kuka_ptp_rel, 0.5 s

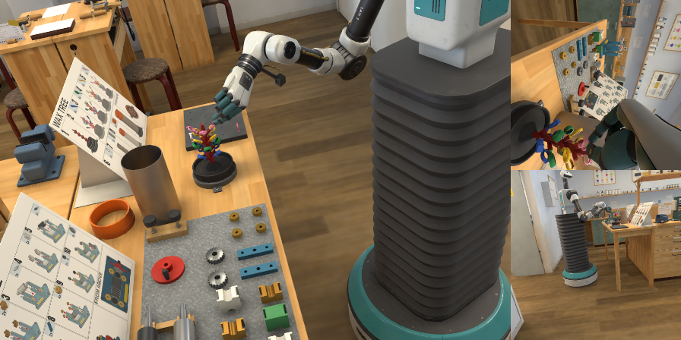R joints 3 23 124 32 -61 -70, 514 -279 1026, 75 -33 -57, 40 91 1, 0, tips 14 39 124, 17 54 125, 7 44 70, -9 40 62, -21 39 56. Torso joints 413. Base. Camera 911 726 1657, -34 -72 -60, -83 53 -16

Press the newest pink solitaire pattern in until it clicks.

PTP_REL {A1 0.20, A2 0.16, A3 -0.77, A4 0.36, A5 0.48, A6 -0.31}
SET_middle({middle_x 0.0, middle_y 0.1, middle_z -4.9})
SET_ring({ring_x -0.3, ring_y 1.0, ring_z -3.9})
SET_little({little_x -0.2, little_y 1.3, little_z -4.3})
